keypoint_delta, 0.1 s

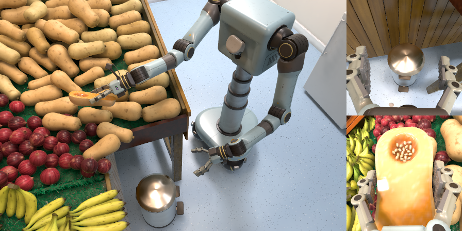R -363 812 737, -90 25 -36, -18 53 83, 88. L 85 1131 593, -88 47 -8, -9 1 100, 104. Camera 1864, -1 79 62, 100 1 0

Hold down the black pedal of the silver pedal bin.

R509505492497483514503488468 L500500501499499499500499499
